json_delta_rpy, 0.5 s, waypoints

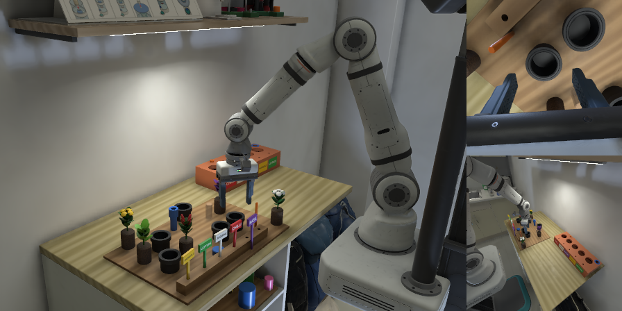R 447 175 96, 0 0 -100, 57 82 0, 69. Base. Camera -216 1119 665, 55 -76 -35, -80 -59 3

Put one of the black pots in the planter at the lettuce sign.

{"arm": {"position": {"x": -2.5, "y": 0.7, "z": -42.8}, "rotation": {"roll": -0.4, "pitch": 0.2, "yaw": -2.7}}}
